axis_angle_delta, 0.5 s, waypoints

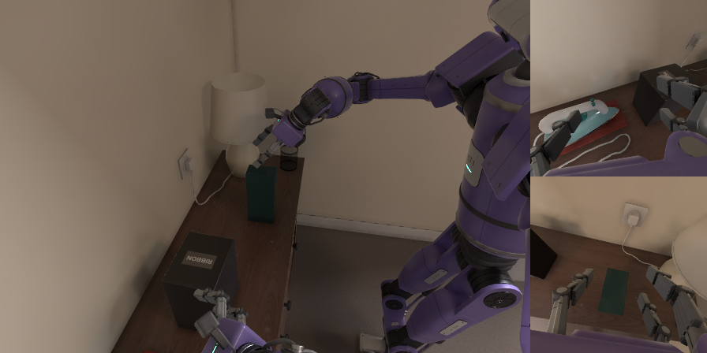R 610 -127 287, 64 1 -77, 1 -100 0, 89. L 627 468 280, 77 -34 -54, -28 -94 20, 128. Camera 441 690 832, 15 -78 -61, -98 -18 -1

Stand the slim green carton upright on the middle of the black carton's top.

right position: -0.2 0.0 -12.5; rotation: 0.41 0.91 -0.06 0.2
left position: 0.0 0.0 0.0; gripper: 12.8
